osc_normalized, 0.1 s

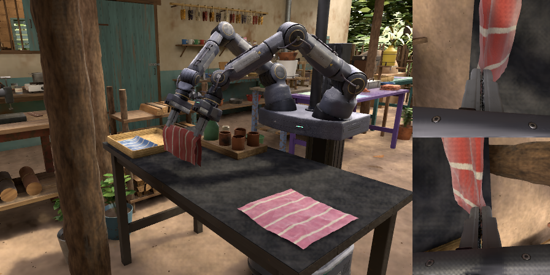R 661 -264 180, 50 -1 -87, 87 -1 50, 2. L 665 -58 180, 50 -1 -87, -87 1 -50, 2. Base. Camera 1330 824 480, -60 -75 -27, -78 63 -1

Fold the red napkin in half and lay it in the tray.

[-0.004, 0.010, 0.005, 0.000, 0.000, 0.000, 1.00, -0.003, 0.008, 0.003, 0.000, 0.000, 0.000, 1.00, 0.014, -0.027, 0.000]
